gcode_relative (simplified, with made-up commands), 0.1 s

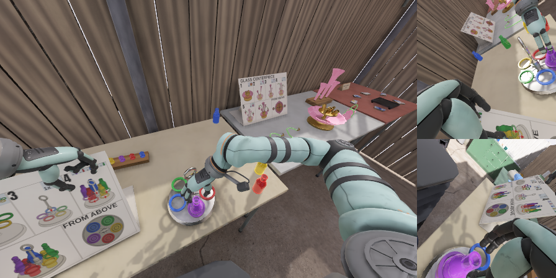R 346 -74 142, -1 1 -100, 2 100 1, 38, tips 12 14 105, 20 64 105, 5 65 106. L 406 185 272, 0 0 -100, -70 72 0, 22, tips 13 -15 104, 13 -63 105, 6 -36 63. Base. Head -18 35. Camera 156 -27 571, 69 -26 -68, -31 -95 5

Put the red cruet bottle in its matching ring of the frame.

T1 G91 G1 X0.5 Y-13.2 Z5.6 A0.0 B0.0 C-2.7 S37.6
T2 G91 G1 X0.0 Y0.0 Z0.0 A0.0 B0.0 C0.0 S22.4
